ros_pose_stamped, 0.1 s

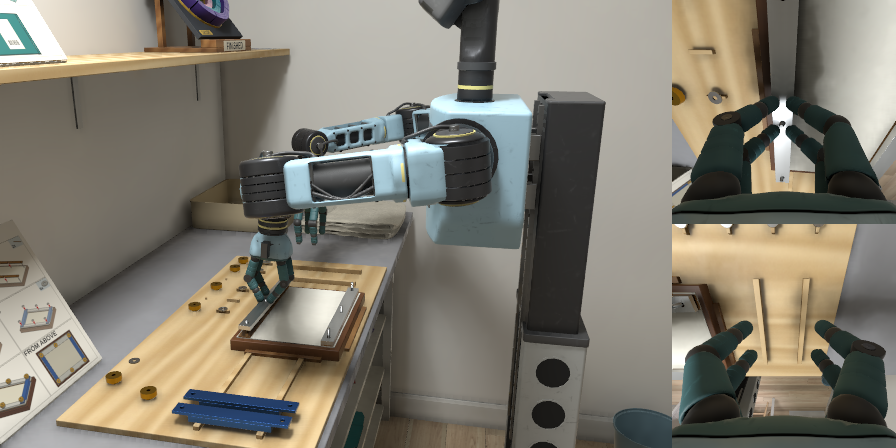R 422 -275 940, 0 0 -100, 0 -100 0, 64, tips 19 -40 131, 19 40 131, -19 40 131, -19 -40 131. L 447 -18 889, 7 3 -100, -100 1 -7, 6, tips 19 10 131, 19 -13 132, -19 -13 132, -19 10 131. Base. Camera 56 1143 1403, 20 -94 -29, -98 -21 0
right_pose: {position: {x: 0.4222, y: -0.2747, z: 0.9405}, orientation: {x: -1.000, y: 0.000, z: 0.000, w: 0.002}}
right_gripper: {position: 0.0636}
right_thumb: {thumb_x: 0.0186, thumb_y: -0.0400, thumb_z: 0.1312}
right_index: {index_x: 0.0186, index_y: 0.0399, index_z: 0.1312}
right_middle: {middle_x: -0.0186, middle_y: 0.0399, middle_z: 0.1310}
right_ring: {ring_x: -0.0186, ring_y: -0.0399, ring_z: 0.1310}
left_pose: {position: {x: 0.4472, y: -0.0182, z: 0.8887}, orientation: {x: -0.705, y: 0.708, z: -0.014, w: 0.037}}
left_gripper: {position: 0.0058}
left_thumb: {thumb_x: 0.0186, thumb_y: 0.0095, thumb_z: 0.1313}
left_index: {index_x: 0.0186, index_y: -0.0125, index_z: 0.1321}
left_middle: {middle_x: -0.0186, middle_y: -0.0125, middle_z: 0.1319}
left_ring: {ring_x: -0.0186, ring_y: 0.0096, ring_z: 0.1311}
base: {forward: 0.0000, left: 0.0000, turn_left: 0.000}

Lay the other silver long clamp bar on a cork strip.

right_gripper: {position: 0.0639}
right_thumb: {thumb_x: 0.0186, thumb_y: -0.0394, thumb_z: 0.1313}
right_index: {index_x: 0.0186, index_y: 0.0394, index_z: 0.1315}
right_middle: {middle_x: -0.0186, middle_y: 0.0406, middle_z: 0.1313}
right_ring: {ring_x: -0.0186, ring_y: -0.0406, ring_z: 0.1313}
left_pose: {position: {x: 0.4486, y: -0.0171, z: 0.8820}, orientation: {x: -0.706, y: 0.709, z: -0.002, w: 0.001}}
left_gripper: {position: 0.0000}
left_thumb: {thumb_x: 0.0186, thumb_y: -0.0090, thumb_z: 0.1216}
left_index: {index_x: 0.0186, index_y: 0.0157, index_z: 0.1169}
left_middle: {middle_x: -0.0186, middle_y: 0.0157, middle_z: 0.1167}
left_ring: {ring_x: -0.0186, ring_y: -0.0150, ring_z: 0.1165}
base: {forward: 0.0000, left: -0.0001, turn_left: 0.000}
